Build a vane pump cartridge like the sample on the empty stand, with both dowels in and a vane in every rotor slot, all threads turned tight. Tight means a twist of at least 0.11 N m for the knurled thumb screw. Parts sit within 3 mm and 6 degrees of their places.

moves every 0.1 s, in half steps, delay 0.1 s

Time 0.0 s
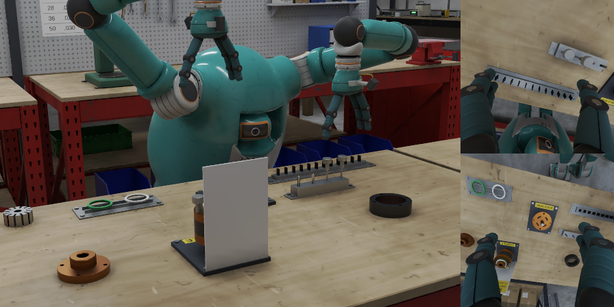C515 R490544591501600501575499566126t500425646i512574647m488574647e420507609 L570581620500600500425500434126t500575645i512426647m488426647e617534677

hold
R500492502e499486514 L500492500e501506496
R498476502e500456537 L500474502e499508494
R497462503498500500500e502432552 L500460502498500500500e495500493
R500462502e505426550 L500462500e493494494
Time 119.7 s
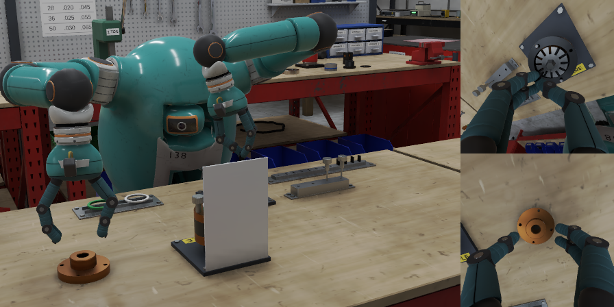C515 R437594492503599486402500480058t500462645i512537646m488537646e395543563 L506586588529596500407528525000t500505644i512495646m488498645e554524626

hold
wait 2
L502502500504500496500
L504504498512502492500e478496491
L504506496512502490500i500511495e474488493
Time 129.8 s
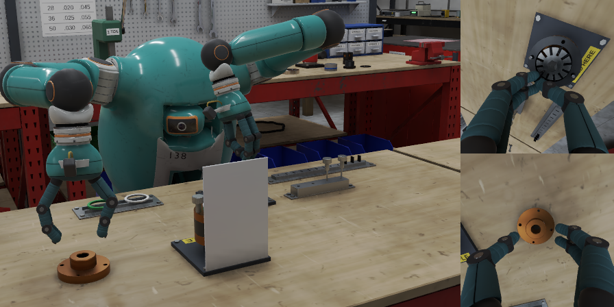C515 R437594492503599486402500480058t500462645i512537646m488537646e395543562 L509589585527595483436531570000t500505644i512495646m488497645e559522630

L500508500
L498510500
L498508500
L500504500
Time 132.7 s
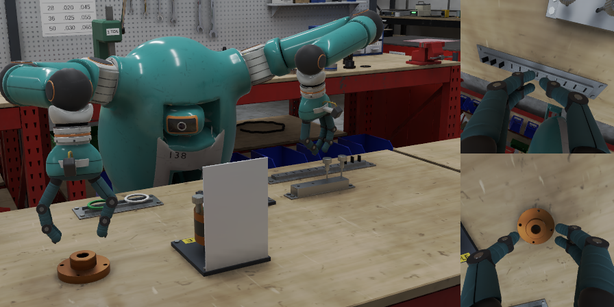C515 R437595492503599486402500480058t500462645i512537646m488537646e395543562 L560596631508596527431525432006t500512646i512489647m488489647e594525677

L582522572500428502500
L564520558500442502500
L541512535500464500500
L518504515500484500500
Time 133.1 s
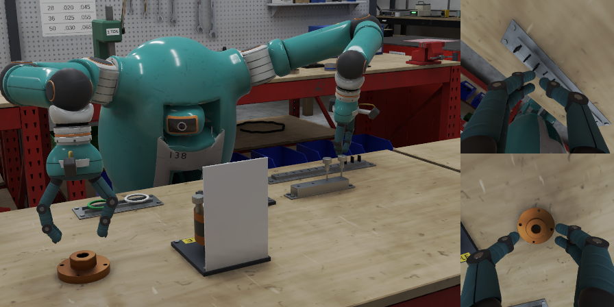C515 R437594492503599486402500480058t500462645i512537646m488537646e395543563 L573600643494596527466523409006t500512646i512489647m488489647e596528698

hold
hold
hold
hold
hold
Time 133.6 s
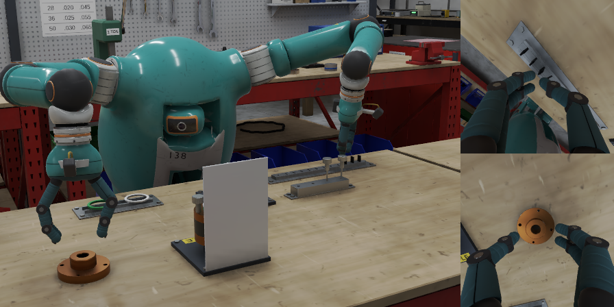C515 R437594492503599486402500480058t500462645i512537646m488537646e395543563 L574600644494596527468524408006t500512646i512489647m488489647e596529699

hold
L500514498
L500526498
L500528500
L500520500
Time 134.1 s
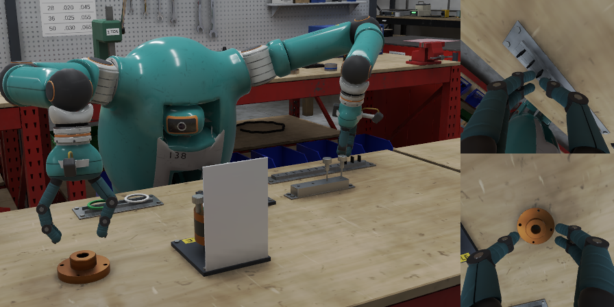C515 R437594492503599486402500480058t500462645i512537646m488537646e395543563 L574604643494596527468524408006t500512646i512489647m488489647e597530698

L500512500
L500504500
hold
Lt500496500i500505500m500505500
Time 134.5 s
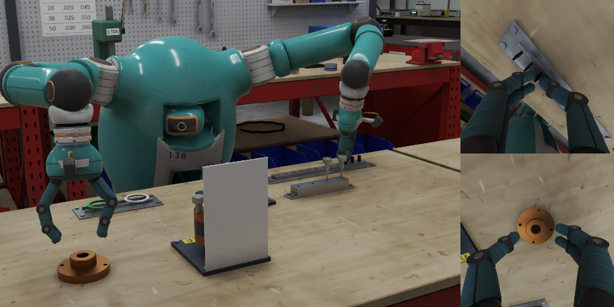C515 R437594492503599486402500480058t500462645i512537646m488537646e395543563 L574605643494596527468524408005t500511646i512489647m488489647e597530697

Lt500495500i500506500m500506500
Lt500495500i500506500m500506500
Lt500496498i500503498m500503498
Lt500492496i500506497m500506497
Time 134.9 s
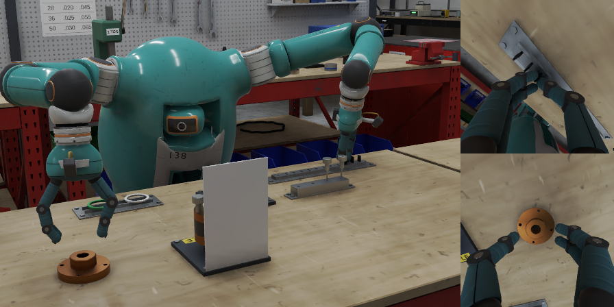C515 R437594492503599486402500480058t500462645i512537646m488537646e395543563 L574605643494596527468524408000t500507646i512494647m488495647e597530697

Lt500488494i500510495m500508496
hold
L500496500i500511495m500507497
L498476498500502500500
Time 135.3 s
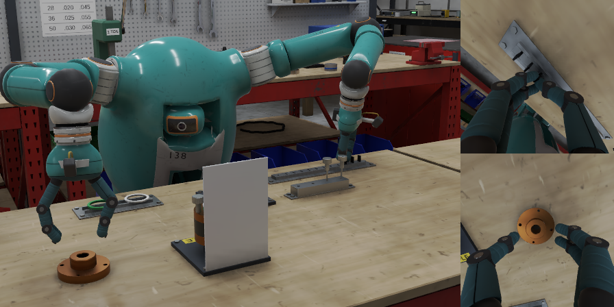C515 R437594492503599486402500480058t500462645i512537646m488537646e395543563 L574605643494596527468524408000t500504644i512494646m488497645e597530697

L494454494500508500500
L469438473502532498500
L443432448502562498500e488470416
L422442428502584498500e479466387
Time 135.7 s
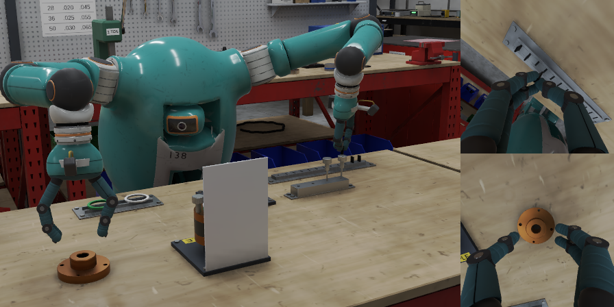C515 R437594492503599486402500480058t500462645i512537646m488537646e395543563 L568593638502596528447524419000t500505644i512494646m488498645e596526689

L414456422502592498500e469470377
L412466420502596498500e456472375
L412474422500594498500
L412478422500596496500
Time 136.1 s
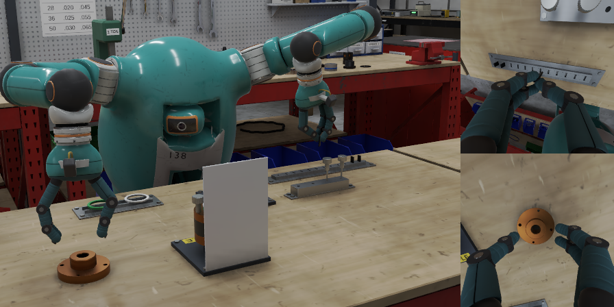C515 R437594492503599486402500480058t500462645i512537646m488537646e395543563 L549585621522595521408527472000t500505644i512494646m488498645e587520664

L412482422498596496500
L414484422498596498500e442492420
L414488422498596500500e442492432
L416492424498596500500e446498441
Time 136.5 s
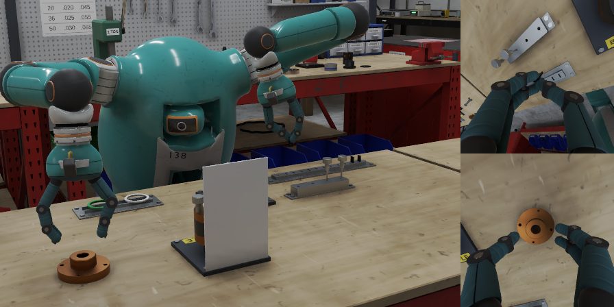C515 R437594492503599486402500480058t500462645i512537646m488537646e395543563 L531582604532595500413529540000t500505644i512494646m488498645e574518645

L416494424496596500500e451504449
L416500424496596500500e457510455
L422506428496590500500
L442520446496568500500
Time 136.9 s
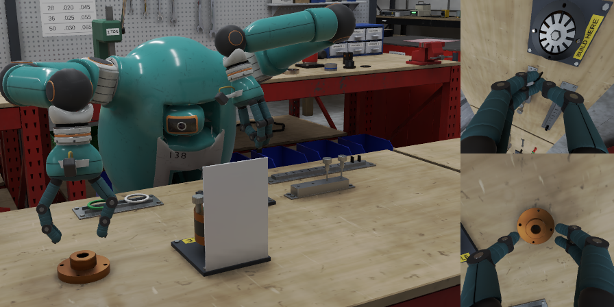C515 R437594492503599486402500480058t500462645i512537646m488537646e395542563 L513581587524594478459531586000t500505644i512494646m488498645e564520635

L465532465496544500500
L486522484498522500500
L496510496
hold
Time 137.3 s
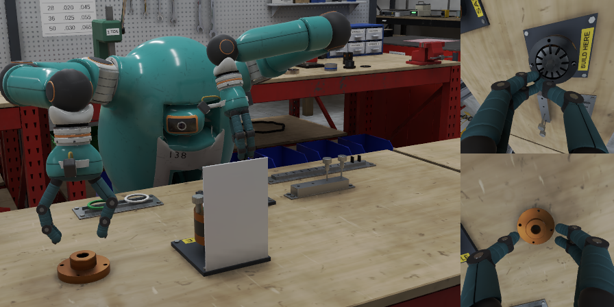C515 R437594492503599486402500480058t500462645i512537646m488537646e395542563 L508586582519594472478532592000t500505644i512494646m488498645e563524632

hold
hold
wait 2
L502500500500502502500
L504504496500506504500
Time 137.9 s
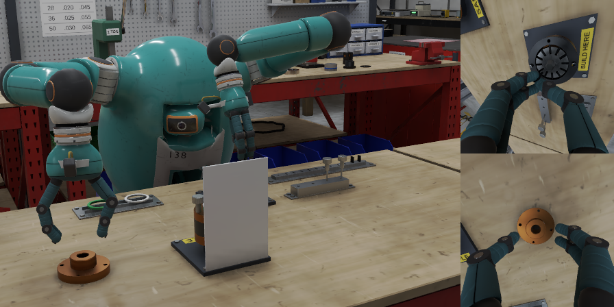C515 R437594492503599486402500480058t500462645i512537646m488537646e395542563 L508586582519594472478532592000t500505644i512494646m488498645e563524632

L504508494500508502500
L502510496
L500512498502500500500
L500510500
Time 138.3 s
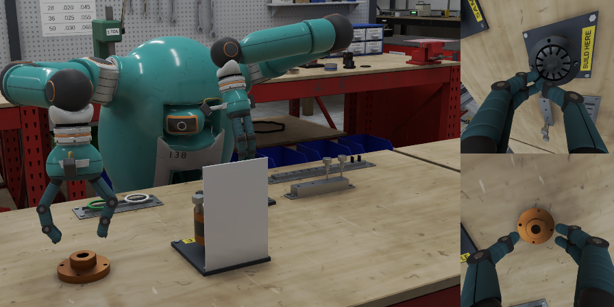C515 R437594492503599486402500480058t500462645i512537646m488537646e395542563 L508588581517595472480531593000t500505644i512494646m488498645e564525632

L500508500
L500506500
L500508500
L500508500
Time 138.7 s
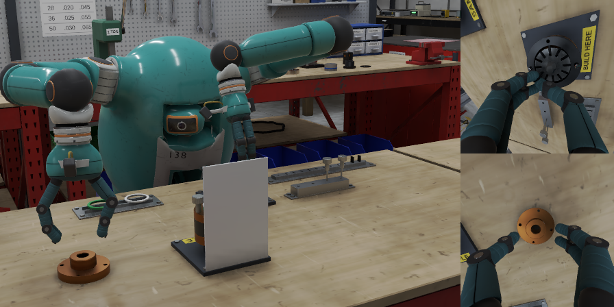C515 R437594492503599486402500480058t500462645i512537646m488537646e395542563 L508590581517595472480531593000t500505644i512494646m488498645e564526632

L500506500
hold
hold
hold
Lt500495497i500506497m500504498
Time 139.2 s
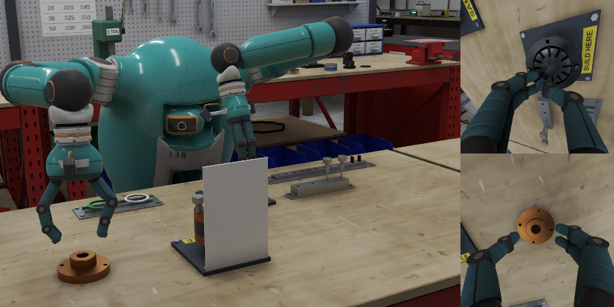C515 R437594492503599486402500480058t500462645i512537646m488537646e395542563 L508590581517595472480531593000t500505644i512494646m488498645e564527632

Lt500499500i500501500m500501500
Lt500501500i500499500m500499500
Lt500502500i500497500m500497500
Lt500503500i500496500m500496500
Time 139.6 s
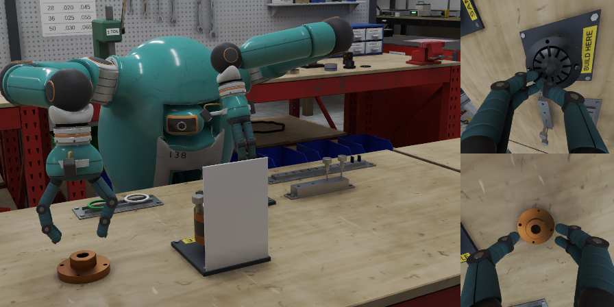C515 R437594492503599486402500480058t500462645i512537646m488537646e395542563 L508590581517595472480531593000t500507645i512492647m488496645e564527632

Lt500503500
Li500498500
Lt500502500m500497500
Lt500502501m500497501
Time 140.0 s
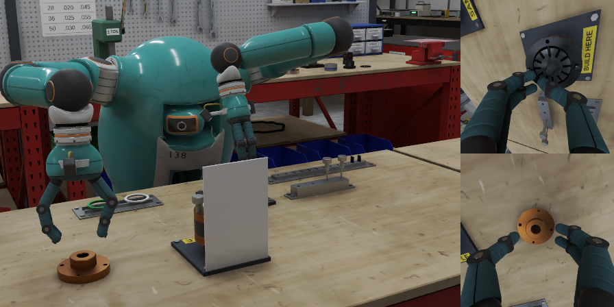C515 R437594492503599486402500480058t500462645i512537646m488537646e395542563 L508590581517595472480531593001t500510645i512490647m488493646e564527632

Lm500497501
L502492502500498500500t500502500
L508474508500492500500t500501500
L525468523500474500500m500499500
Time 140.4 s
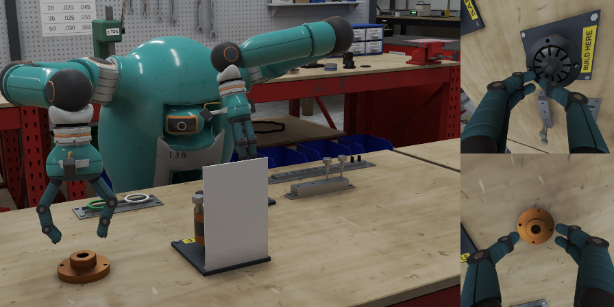C515 R437594492503599486402500480058t500462645i512537646m488537646e395543563 L509588582517595473478531593005t500512645i512489647m488490646e565525633

L551480547502444500500
L572500566502422500500e531482535
L582510574504412500500e539484543
L586514578504408500500
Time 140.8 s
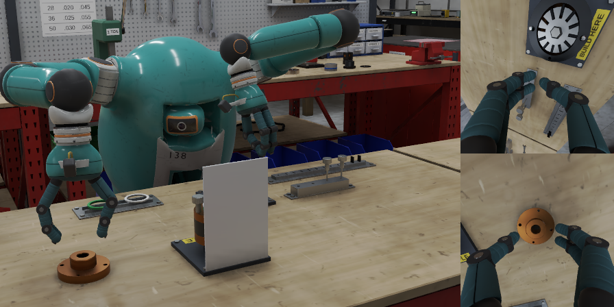C515 R437595492503599486402500480058t500462645i512537646m488537646e395543562 L523587595528595486435529570005t500512646i512489647m488489646e571522640

L586514576504408500500
L586520578504406502500
L586520576502408502500
L588520576502408502500e552508581
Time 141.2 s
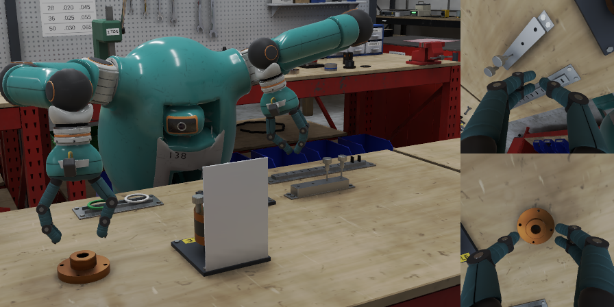C515 R437594492503599486402500480058t500462645i512537646m488537646e395543562 L542590612528596508405527513005t500512646i512489647m488489646e583524653

L588520578502408502500e551508593
L588522578502408502500e547512601
L588524578502410502500
L588522578500410502500
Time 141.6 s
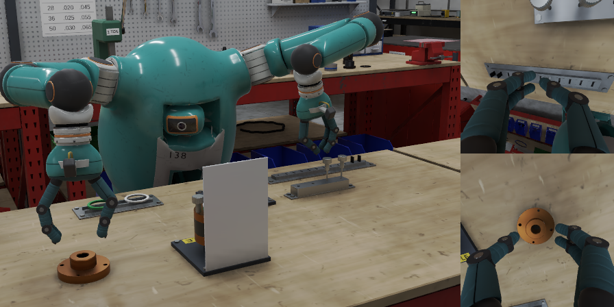C515 R437594492503599486402500480058t500462645i512537646m488537646e395542563 L560595629515596524417525450005t500512646i512489647m488489646e594526676

L586524580500410502500
L578520572500418502500
L564516558500434502500
L543510537500458500500
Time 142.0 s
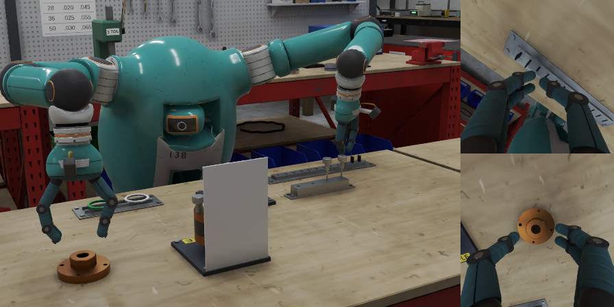C515 R437594492503599486402500480058t500462645i512537646m488537646e395543563 L577599644496596528460524412005t500512646i512489647m488489646e597529699

L520506515500482500500
L504502502500496500500
hold
hold
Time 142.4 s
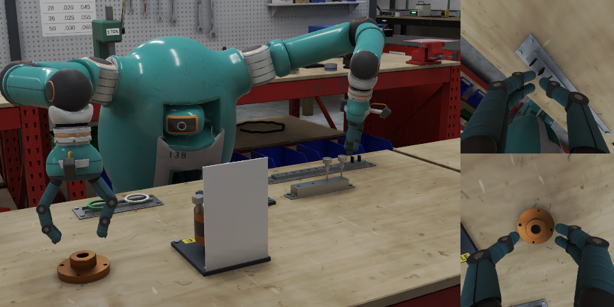C515 R437594492503599486402500480058t500462645i512537646m488537646e395543563 L579600646494596527468524408005t500512646i512489647m488489646e597530703

hold
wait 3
L500512500
L500524500
L500528500
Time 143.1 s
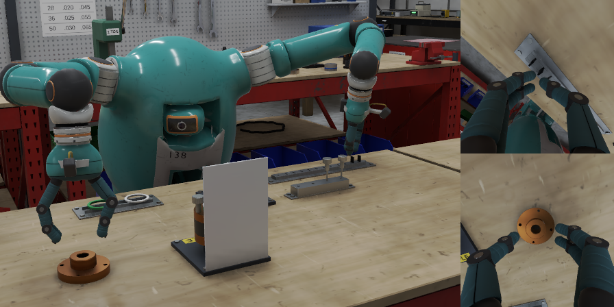C515 R437594492503599486402500480058t500462645i512537646m488537646e395543563 L579602646494596527467524409005t500512646i512489647m488489646e597530702

L500522500
L500512502
hold
hold
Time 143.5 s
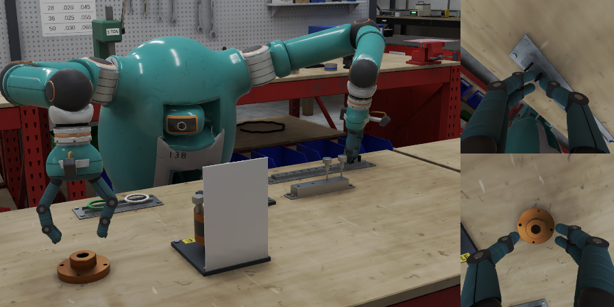C515 R437594492503599486402500480058t500462645i512537646m488537646e395542563 L579605646494596527467524409005t500512645i512489647m488489646e597531701

Lt500496500i500505500m500504500
Lt500495500
Lt500495500i500506500m500505500
Lt500499500i500502500m500501500
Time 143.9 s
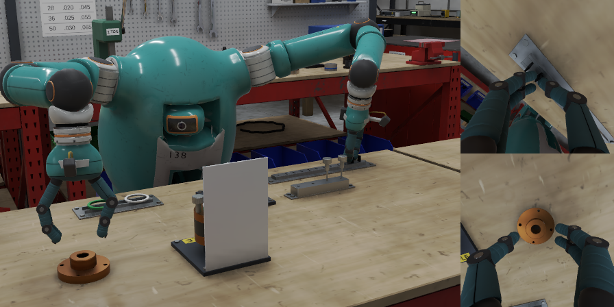C515 R437594492503599486402500480058t500462645i512537646m488537646e395543563 L579606646494596527467524409000t500508646i512493647m488492647e597531702

Lt500495497i500505497m500503498
Lt500490495i500508496m500506497
Lt500488494i500510495m500508496
Lt500490495
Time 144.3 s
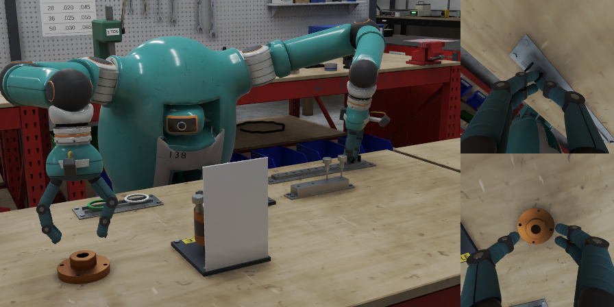C515 R437594492503599486402500480058t500462645i512537646m488537646e395543563 L579606646494596527467524409000t500505644i512495646m488496645e597531702

hold
hold
L498478498
L494456494500506500500
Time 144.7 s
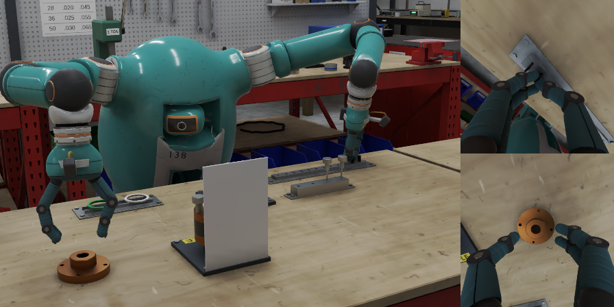C515 R437594492503599486402500480058t500462645i512537646m488537646e395543563 L579604646494596527467524409000t500505644i512495646m488497644e597531702

L473442475500530498500e495478468
L449438455502558498500
L432446440502578498500
L424458432502588498500
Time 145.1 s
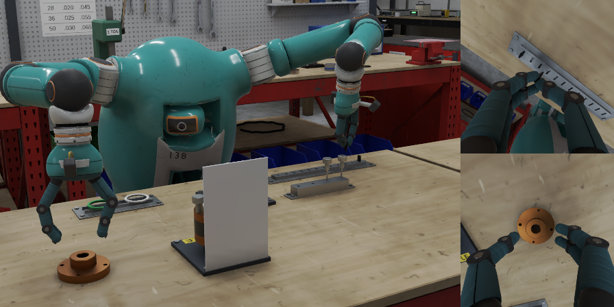C515 R437594492503599486402500480058t500462645i512537646m488537646e395543563 L570592638506596527436525427000t500505644i512495646m488497644e596526690

L424468432502592498500
L424474432500592498500e469478399
L424478434500590498500e465478409
L424482434500590498500e462486413
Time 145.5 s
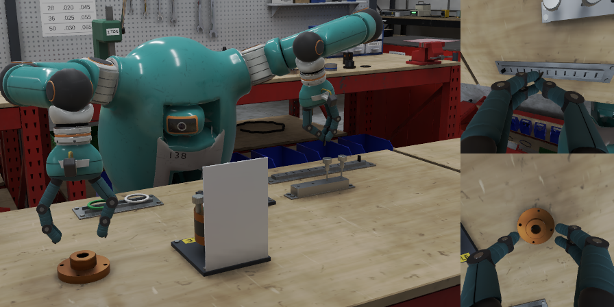C515 R437594492503599486402500480058t500462645i512537646m488537646e395543563 L554585623524595518405527483000t500504644i512495646m488497644e590522668

L424486434498590498500e462490423
L426486436498590500500e460492433
L426488436498590500500e460492441
L426490434498590500500t500492496i500511495e463498447
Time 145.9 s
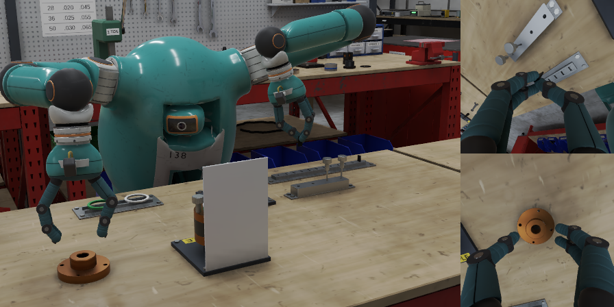C515 R437594492503599486402500480058t500462645i512537646m488537646e395543563 L538583609531595498416528546000t500504644i512495646m488497644e581520653

L426490434498592500500e467500455
L428494436498592500500
L430496436496590500500
L430500434496590500500
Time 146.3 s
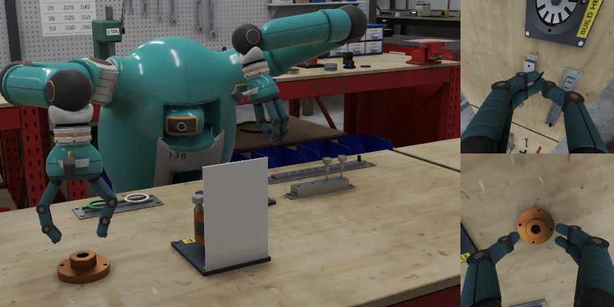C515 R437594492503599486402500480058t500462645i512537646m488537646e395543563 L522581594523595478464530588000t500505644i512495646m488497644e574521643

L430504434496590502500
L434508438498586502500e483522472
L453520453498564502500e489520480
L473528473498538500500e494522486
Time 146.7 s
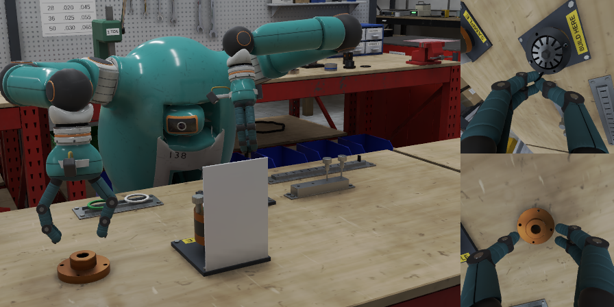C515 R437594492503599486402500480058t500462645i512537646m488537646e395542563 L508583581505594467519531593000t500505644i512495646m488497644e570526637

L490524488498518500500
L496506496
hold
hold
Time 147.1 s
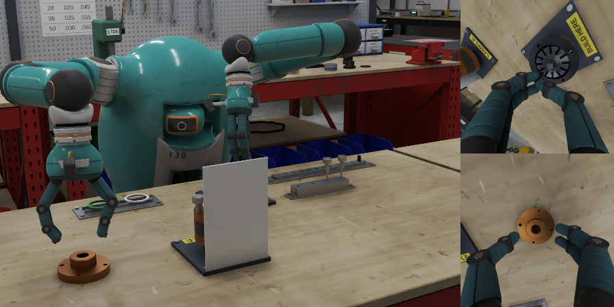C515 R437594492503599486402500480058t500462645i512537646m488537646e395542563 L506586579502594466526532591000t500505644i512495646m488497644e570528636

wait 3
L500502498500500502500
L500506494502502506500
L500508494502502506500
L500510496
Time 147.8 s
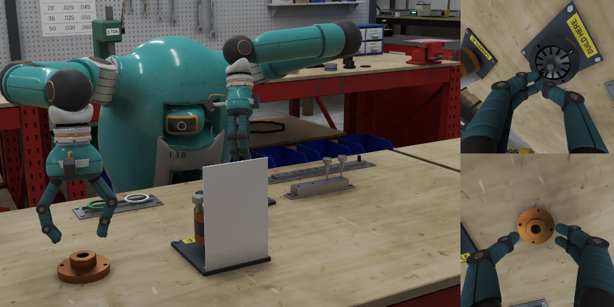C515 R437594492503599486402500480058t500462645i512537646m488537646e395543563 L506587579500594467526532591000t500505644i512495646m488497644e571530636

L498510500
L498510500
L500508500
L500508500
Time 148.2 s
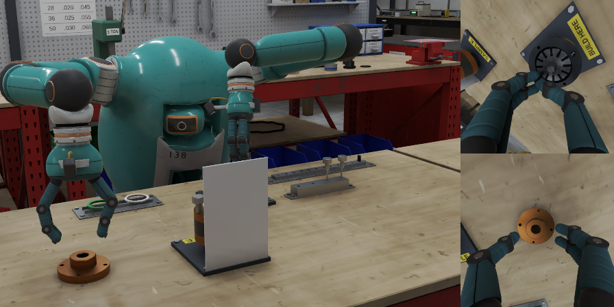C515 R437594492503599486402500480058t500462645i512537646m488537646e395542563 L506589578499594467526532591000t500505644i512495646m488497644e571531636

L500508500
L500508500
L500508500
hold
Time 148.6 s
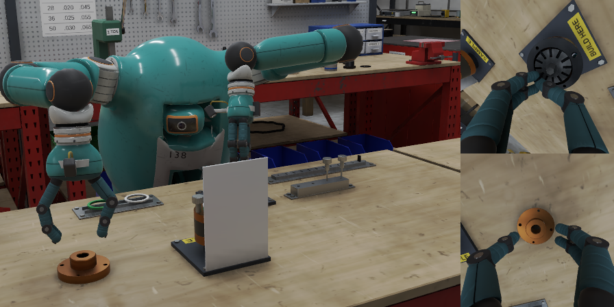C515 R437594492503599486402500480058t500462645i512537646m488537646e395542563 L506590578499594467526532591000t500505644i512495646m488497644e571532636

hold
hold
Lt500496498i500506497m500503499
Lt500499500i500501500m500501500
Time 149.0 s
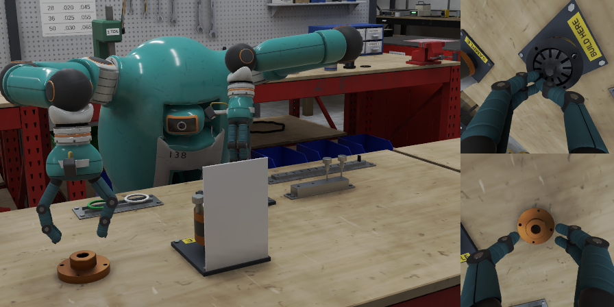C515 R437594492503599486402500480058t500462645i512537646m488537646e395542563 L506591578499594467526532591000t500505644i512495646m488497645e571532635

Lt500501500i500499500m500499500
Lt500502500i500497500m500497500
Lt500503500i500497500
hold
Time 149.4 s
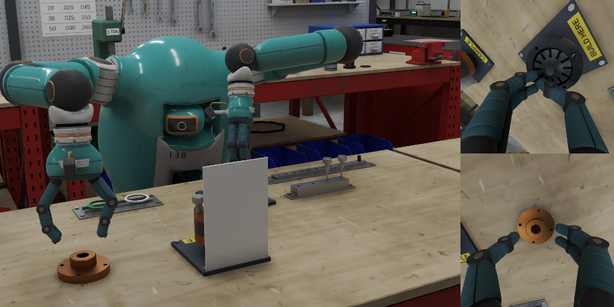C515 R437594492503599486402500480058t500462645i512537646m488537646e395542563 L506591578499594467526532591000t500507645i512492647m488495645e571532636

hold
Lt500501500i500498500m500499500
L502492504500496500500t500502500m500497501
L508474508500490500500
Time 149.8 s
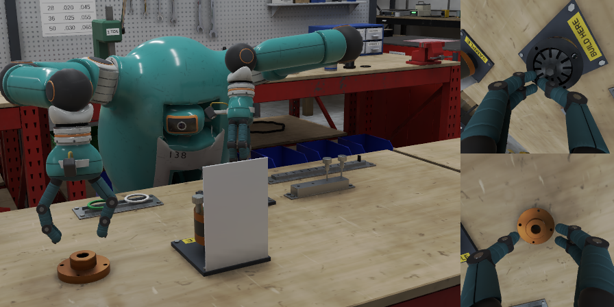C515 R437594492503599486402500480058t500462645i512537646m488537646e395543563 L506590579500594467525532591001t500509645i512490647m488493645e571531636

L525466523500472500500t500502501m500497502
L551480549502440498500m500497501
L572498566504416498500e523474531
L578506572504406498500t500501500e523478537
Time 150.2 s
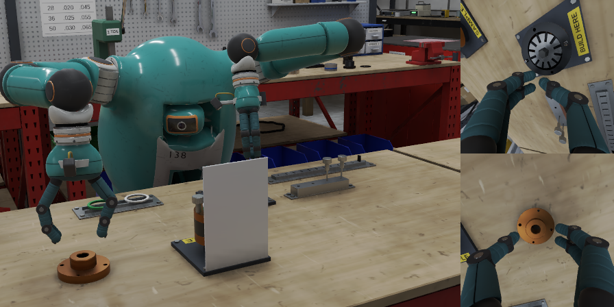C515 R437594492503599486402500480058t500462645i512537646m488537646e395542563 L516586588513595471488531594005t500511646i512489647m488490646e575526641

L580510574504404500500e527488537
L580516574504404500500e529494539
L582514572504404500500e531494545
L584514572504402500500
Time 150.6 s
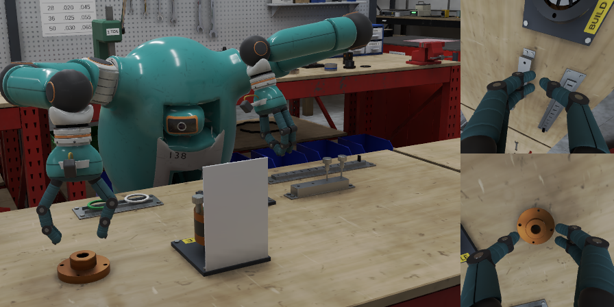C515 R437594492503599486402500480058t500462645i512537646m488537646e395543563 L534589604528595488429529564006t500512645i512489647m488489646e581524650

L584518574504402500500
L584520574504404502500
L584518572504404502500
L584518572504404502500e536508587
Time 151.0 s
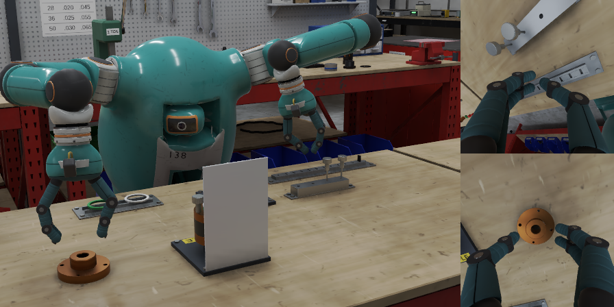C515 R437594492503599486402500480058t500462645i512537646m488537646e395543563 L552592620527596511404526502006t500512645i512489647m488489646e590527665

L584520574502404502500e533506599
L584518574500406502500e527510605
L586518574500404502500e519512608
L586522574502406502500e511510608
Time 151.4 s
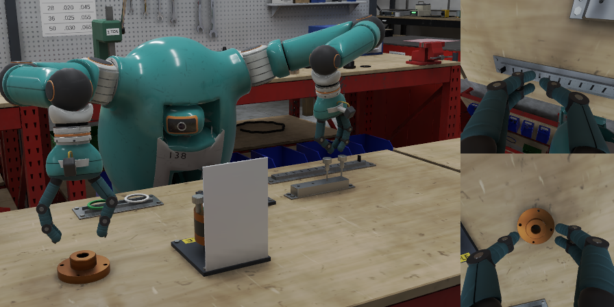C515 R437594492503599486402500480058t500462645i512537646m488537646e395543563 L570597636510596526426525438006t500512645i512489647m488489646e596529688

L578520568500416502500
L562514554500432502500
L541510539500454500500
L518504517500478500500
